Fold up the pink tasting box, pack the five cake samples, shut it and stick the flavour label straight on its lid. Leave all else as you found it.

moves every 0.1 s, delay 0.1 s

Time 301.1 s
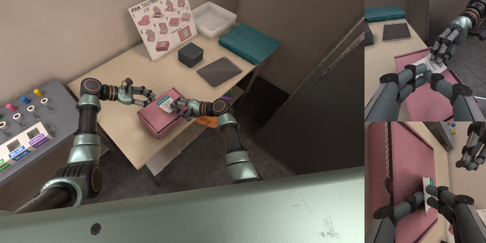C561 R490662359419547536467413537002t500490644i512509646m488510647e549628259 L465647362583550524528500404000t500504644i512496645m488496645e428619269

Lt500477485
Li500518490
L501498499m500518490
R501499500 L502498499
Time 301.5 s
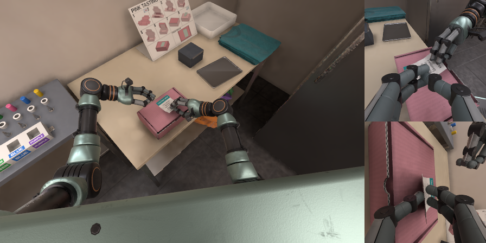C561 R490662359419547536467413537002t500490645i512509646m488510647e549628259 L465647362583550524528500404000t500501642i512499644m488499644e429619269

hold
hold
hold
R499499498
R499499497500501500500t500499499
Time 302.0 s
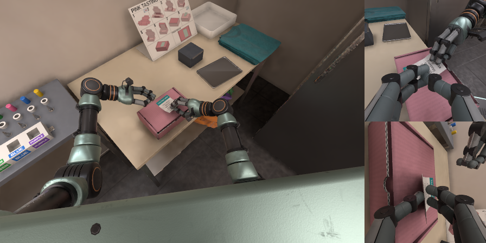C561 R490662359419547536467413537002t500490645i512509646m488510647e549628259 L465647362583550524528500404000t500501642i512499644m488499644e429619269

R498499496500502500500
hold
R499499498500501500500
hold
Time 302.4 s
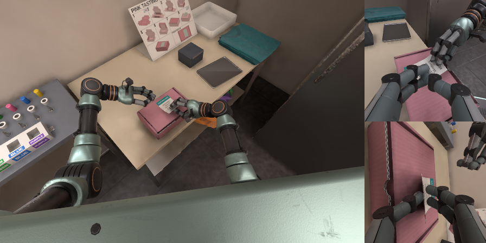C561 R490662358420547537467414538003t500489644i512509646m488510647e548628257 L465647362583550524528500404000t500501642i512499644m488499644e429619269

Rt500501500
L500499499
L501501500
L507511506
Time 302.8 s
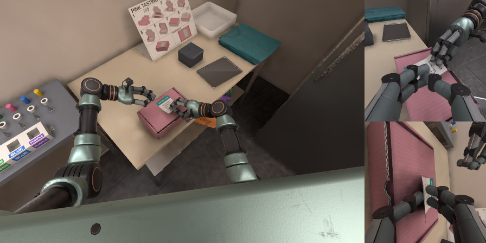C561 R490662358420547538467414538002t500490644i512509646m488510647e548628257 L465647362583550524528500404000t500501642i512499644m488499644e429619269

L513521513
Rt500500501 L516527517
L516527517
L512523512
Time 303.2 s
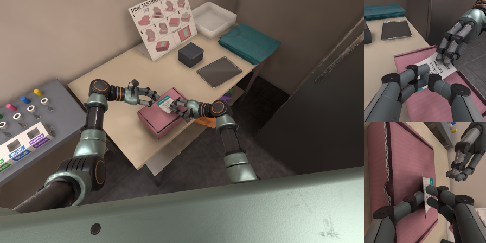C561 R490662358420547538467414538002t500490644i512509646m488510647e548628257 L470655367583550524527500404000t500501642i512499644m488499644e432616274

L508518507
L504514502
L501511500
L499507499
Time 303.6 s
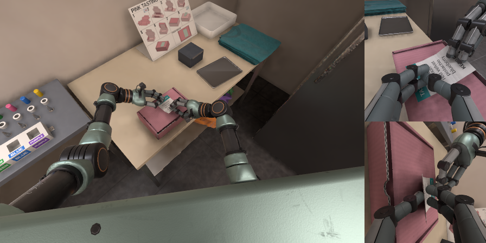C561 R490662358420547538467414538002t500490645i512509646m488510647e547628257 L474664370583550524527500404000t500501642i512499644m488499644e434611280

L500505499
L500505497
L501506496m500516491
Rt500500499 L504507492
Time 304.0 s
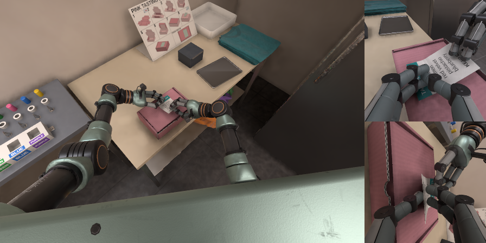C560 R490662358420547538467414538002t500490645i512509646m488510647e547628258 L474665371583549524528501404000t500501642i512499644m488500644e433610282

L508508488
L511510485
L511512485
L508512488
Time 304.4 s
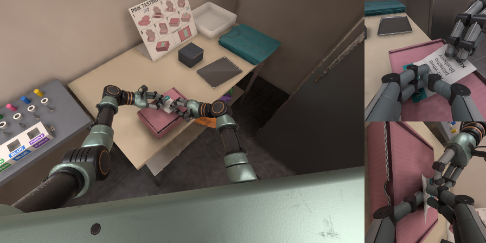C560 R490662358420547538467414538002t500490644i512509646m488510647e548628258 L476665369583549525528502404000t500500642i512499644m488500644e435613279

hold
Lt500482489i500515492m500515493
Lt500486492i500513494m500512495
Lm500512495
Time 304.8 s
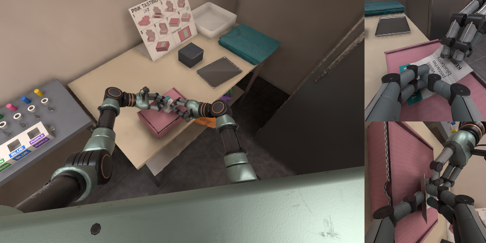C560 R490662358420547538467414538002t500490644i512509646m488510647e548628258 L477665368583549525528502404000t500500642i512499644m488500643e436615277

Lt500485490i500514493m500513494
Rt500500501 L503511494t500483490
R502499499 Lt500483489i500515492m500514493
R503498497 Lt500482488i500515491
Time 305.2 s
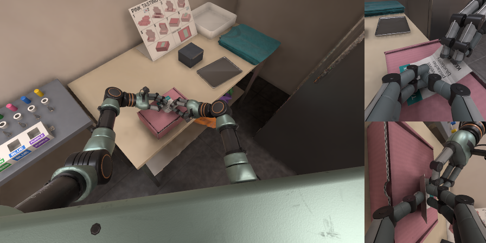C560 R490662359420547538467414538003t500489644i512509646m488510647e548628258 L477665368583549525528502404000t500500642i512499645m488499644e436615277

R505498495t500501500 Li500516491m500515493
R505498495t500502499 Lt500481487m500515492
R505498495 Li500517490m500516492
R506497494t500503498 Lt500481487
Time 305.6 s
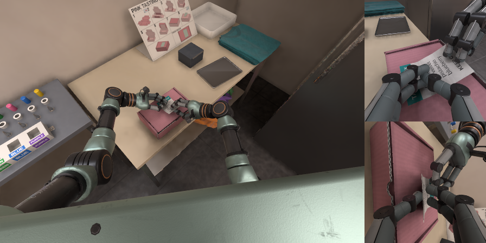C560 R491661357420547538467413538004t500488646i512509646m488510647e549629256 L477665368583549525528501404000t500500642i512499645m488500643e436615277

R500500501 L500499500500500500500t500484490i500514492m500513494
Rt500504498 Lt500487493i500511495m500509497
Lt500491495i500508496m500506498
Lt500489494i500509495m500507496
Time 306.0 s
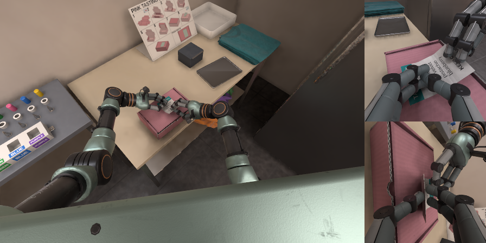C560 R491661357420547538468413538002t500491644i512509646m488510647e548629256 L477665368584549525528501404000t500500642i512499645m488501644e436615277

Lt500488493i500511495m500508496
Lt500487492i500511494m500509495
Rt500499500 Lt500486492i500512494m500510495
Li500513493m500511494
